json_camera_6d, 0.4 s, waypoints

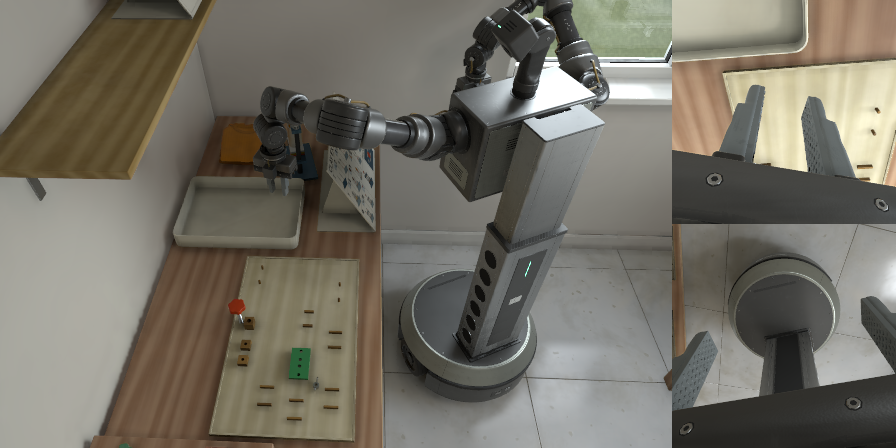R 470 -413 1832, 2 68 73, 93 -29 24, 110. L -164 -100 1480, 2 68 73, 94 24 -25, 30. Base. Camera 2063, -2 -68 -73
{"right": {"position": [0.470, -0.413, 1.832], "rotation": [-0.377, -0.671, 0.638, 0.926, -0.289, 0.243], "gripper": 0.110}, "left": {"position": [-0.164, -0.100, 1.480], "rotation": [0.350, -0.693, 0.630, 0.937, 0.242, -0.254], "gripper": 0.030}, "base": [0.000, 0.000, 0.000]}

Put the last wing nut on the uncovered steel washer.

{"right": {"position": [0.471, -0.413, 1.832], "rotation": [-0.376, -0.672, 0.637, 0.926, -0.289, 0.242], "gripper": 0.110}, "left": {"position": [-0.152, 0.022, 1.414], "rotation": [-0.120, -0.725, 0.679, 0.992, -0.104, 0.064], "gripper": 0.030}, "base": [0.000, 0.000, 0.000]}
